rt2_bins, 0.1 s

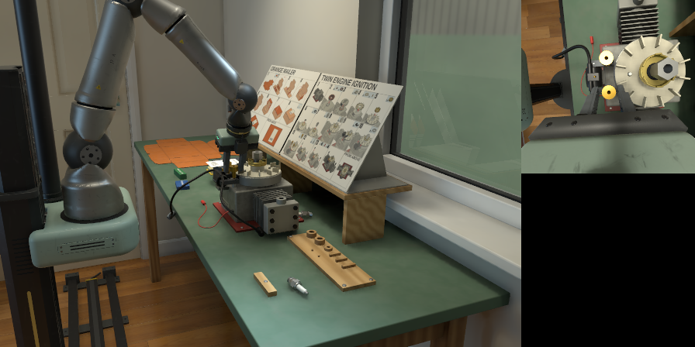R 423 36 166, -1 38 -93, 100 2 -1, 34. Base. Camera 42 -1212 539, 33 90 -29, 94 -35 0

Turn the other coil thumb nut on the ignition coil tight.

0 128 129 128 108 128 128 177 128 128 128
